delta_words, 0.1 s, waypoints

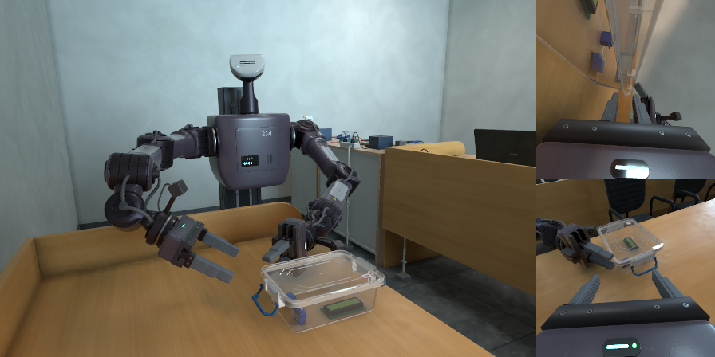R -81 283 601, 87 50 0, -1 0 -100, 94. L -5 310 642, -54 7 -84, -3 -100 -7, 24. Camera 1123, -1 20 98, 100 3 0

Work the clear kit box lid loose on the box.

R right 0 cw 1 L down 1 ccw 1 close 24
